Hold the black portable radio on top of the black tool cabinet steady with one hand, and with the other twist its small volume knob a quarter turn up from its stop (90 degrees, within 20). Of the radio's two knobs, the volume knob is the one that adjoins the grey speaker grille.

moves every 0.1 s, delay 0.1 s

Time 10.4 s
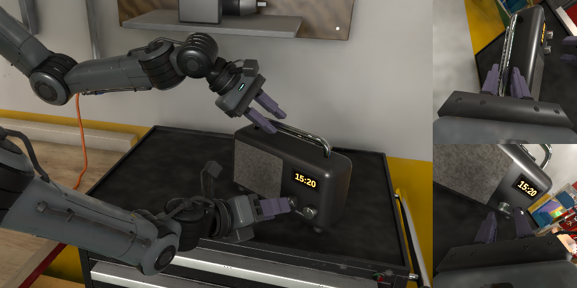C527 R530620413582522552551430450038e440554330 L531590444575566500445563445027e407576475

L501501500
hold
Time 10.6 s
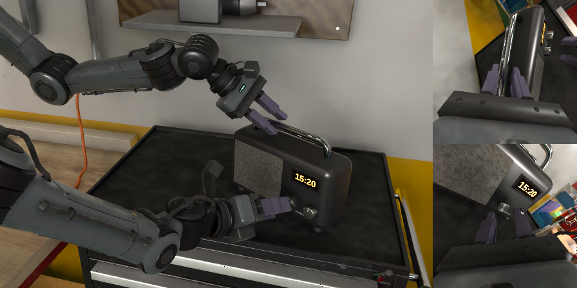C527 R530620413582522552551430450038e440555331 L531591444575566500445563445027e407576474

L500500500500501500473
hold
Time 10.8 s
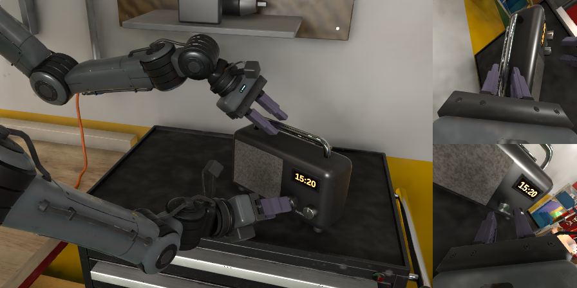C527 R530620413582522552551430450038e440555331 L531591444575566500445563446027e407576474

hold
hold
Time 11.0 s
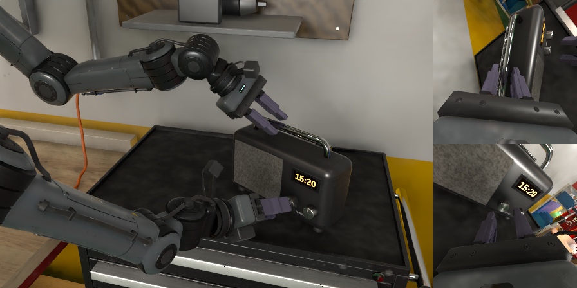C527 R530621413582522552551430450038e440555331 L531591444575566500445563446027e407576474

hold
hold
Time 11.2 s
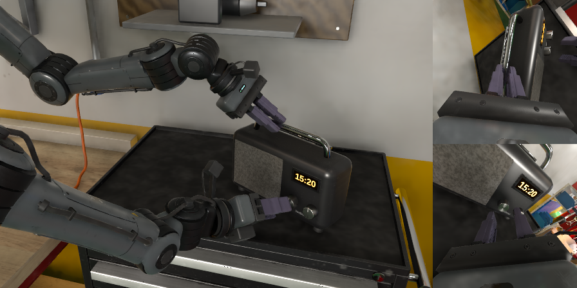C527 R530620413582522552551430450038e440555331 L531591444575566500445563446012e407576474

hold
hold
R503501503
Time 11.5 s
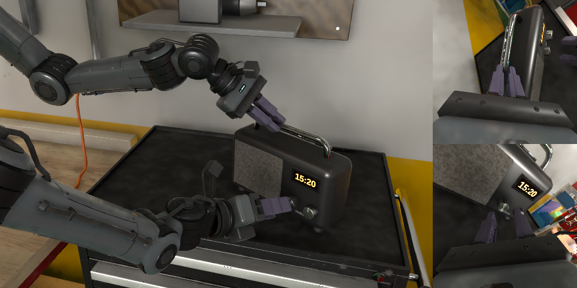C527 R530620413582522552551430450038e440555331 L531591444575566500444563446012e407576474

R506502506
R509502509501501500500
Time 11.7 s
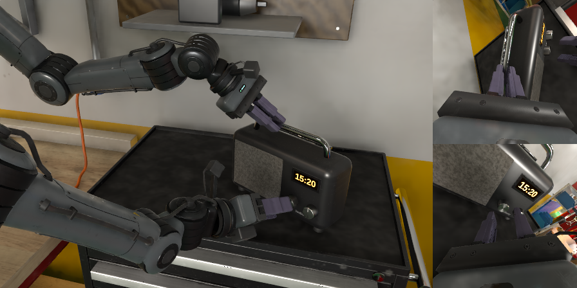C527 R531621414582522552551430450038e440555332 L531591444575566500444563446012e407576474

R511502510
R510501510
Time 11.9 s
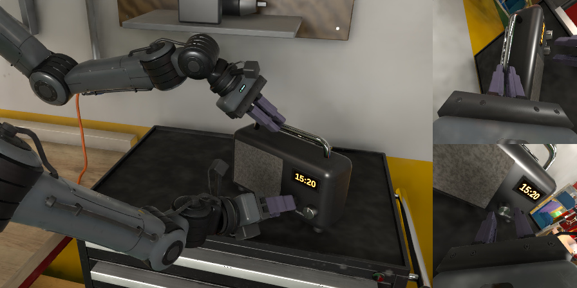C527 R533621416583521552550430449038e440556335 L531591444575566500444563446012e407576474

R508500508
R505500505
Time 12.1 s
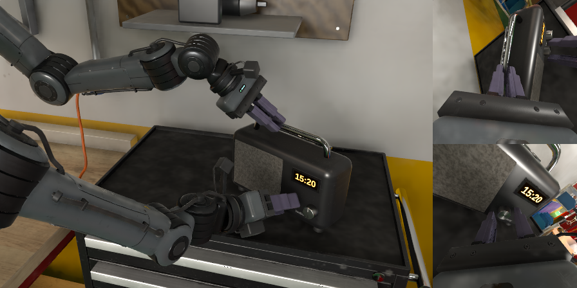C527 R535621418583521552550430449038e440557338 L531591444575566500444563446012e407576474

R503501503500500500462
hold
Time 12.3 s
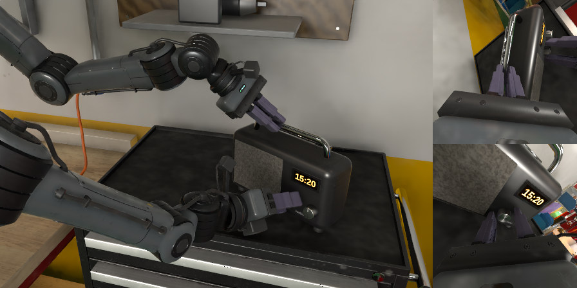C527 R536621419583521552550430449038e440557340 L531591444575566500444563446012e407576474

R500500501
hold
